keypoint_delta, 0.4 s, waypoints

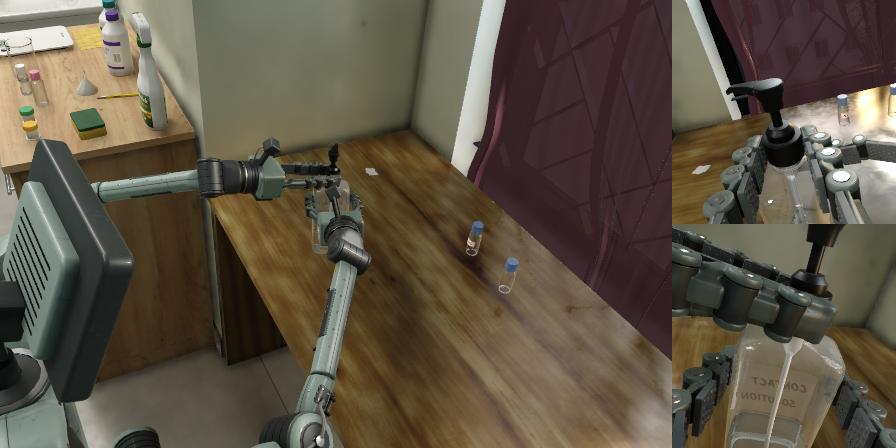R 32 779 1061, -12 21 97, 99 0 13, 75. L 20 720 1060, 89 20 40, 41 0 -91, 31. Camera 917, 3 62 78, 100 -5 0

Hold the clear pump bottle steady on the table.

R500500500508501502490501500 L500501500522500452478499548
